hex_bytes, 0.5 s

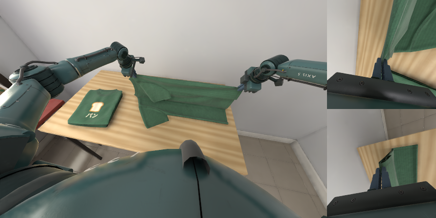R 430 392 480, 9 88 46, -18 47 -87, 4. L -183 394 612, 8 88 46, -17 47 -87, 4. Base. Head 12 50. Camera 628, 0 77 64, 100 0 0

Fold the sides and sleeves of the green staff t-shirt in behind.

7FE9CD8A582F7F4805FFF7F29BD8AA8277F9803FFF800800800800800
